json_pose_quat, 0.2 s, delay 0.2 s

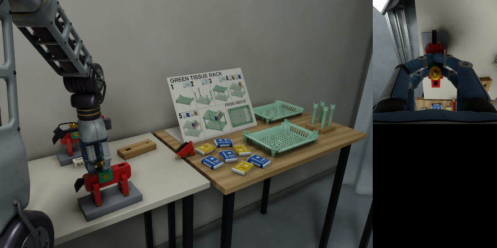R 681 56 138, 0 0 -100, 66 75 0, 0, tips 19 -8 143, 18 4 142, -18 17 146, -18 -16 146. Camera 62 -359 554, 90 23 -38, 24 -97 0
{"arm": {"position": [0.681, 0.056, 0.138], "rotation": [0.001, 0.353, 0.935, 0.001], "gripper": 0.000, "thumb": [0.019, -0.008, 0.143], "index": [0.018, 0.004, 0.142], "middle": [-0.018, 0.017, 0.146], "ring": [-0.018, -0.016, 0.146]}}

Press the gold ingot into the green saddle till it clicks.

{"arm": {"position": [0.681, 0.056, 0.140], "rotation": [0.002, 0.353, 0.935, 0.001], "thumb": [0.019, -0.006, 0.141], "index": [0.018, 0.001, 0.140], "middle": [-0.018, 0.001, 0.139], "ring": [-0.018, -0.001, 0.139]}}
